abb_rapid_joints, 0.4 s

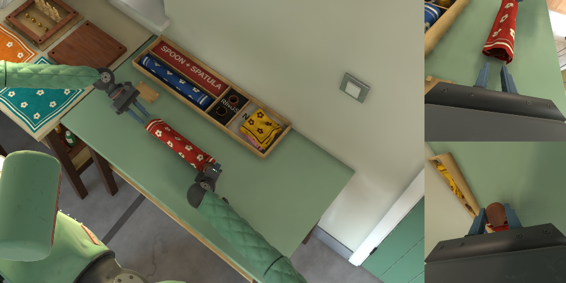R joints 53 44 -92 122 4 -62 1, 656 -51 39, 70 28 -66, -68 0 -73, 40. L joints 44 67 -74 103 128 -43 93, 658 302 36, 8 -82 -57, -100 -8 -3, 25. Torso joints 735. Base. Camera 16 -562 1809, 36 30 -88, 64 -77 0
T_ROB_R: MoveAbsJ [52.9,43.9,-91.8,122.1,4.2,-62.0,0.6], vmax, fine, tool0;
T_ROB_R: g_MoveTo 39.7;
T_ROB_L: MoveAbsJ [44.2,66.7,-73.6,102.5,128.1,-42.6,93.3], vmax, fine, tool0;
T_ROB_L: g_MoveTo 25.2;
Set_torso [735.1];
Set_base [0.0,0.0,0.0];

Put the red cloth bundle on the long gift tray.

T_ROB_R: MoveAbsJ [52.9,44.0,-91.7,122.2,4.2,-61.9,0.7], vmax, fine, tool0;
T_ROB_R: g_MoveTo 0.5;
T_ROB_L: MoveAbsJ [42.7,65.9,-72.9,101.3,132.4,-42.3,95.3], vmax, fine, tool0;
Set_base [0.1,0.1,0.0];
